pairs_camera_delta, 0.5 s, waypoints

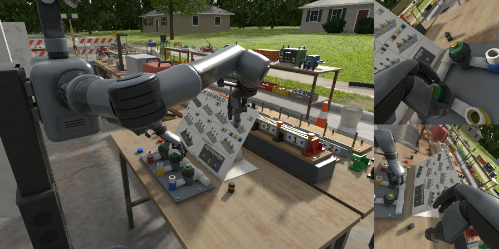R 164 -17 799, 0 92 39, 1 -39 92, 46, tips 17 16 124, 26 78 125, 6 78 125, -13 40 67. L -63 157 1117, 1 92 40, -100 -2 6, 50, tips 18 -15 124, 27 -81 125, 6 -83 124, -13 -40 63. Base. Camera 665, 0 -92 -39

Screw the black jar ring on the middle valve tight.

R: position x=+0 y=+0 z=+0 rotation rx=-0.1 ry=+0.0 rz=+0.0 grip=+1 thumb thumb_x=+0 thumb_y=+0 thumb_z=+0 index index_x=+0 index_y=+0 index_z=+0 middle middle_x=+0 middle_y=+0 middle_z=+0 ring ring_x=+0 ring_y=+0 ring_z=+0 | L: position x=-3 y=-2 z=+5 rotation rx=-0.1 ry=+51.7 rz=+22.8 grip=-15 thumb thumb_x=+1 thumb_y=-26 thumb_z=-6 index index_x=-1 index_y=+15 index_z=-2 middle middle_x=+0 middle_y=+14 middle_z=-3 ring ring_x=+0 ring_y=+0 ring_z=-4 | base forward=+0 left=+0 turn_left=+0.0
